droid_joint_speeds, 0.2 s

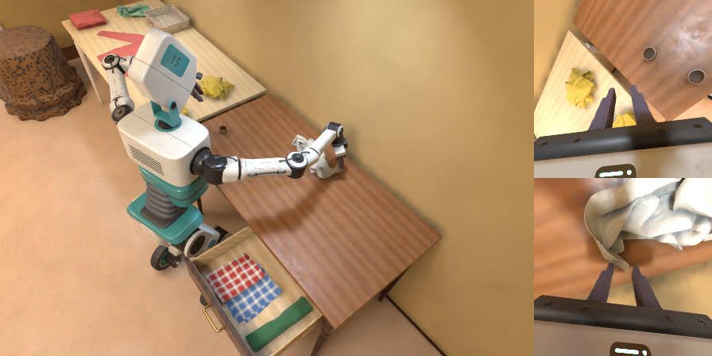R joints 80 47 -81 47 -107 70 -130, 644 -526 830, 28 -18 -94, 73 67 9, 37. L joints 110 57 -92 126 -99 85 9, 467 217 1000, 47 0 -88, -77 -49 -41, 30. Torso joints 305. Base. Camera -572 -854 2118, 54 34 -77, 56 -83 3

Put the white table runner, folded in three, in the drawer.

[-0.09, -0.17, 0.01, -0.36, 0.04, -0.16, -0.18, 0.71, 0.00, 0.00, 0.00, 0.00, 0.00, 0.00, 0.00, 0.76, 0.000, 0.000, 0.000, 0.00]
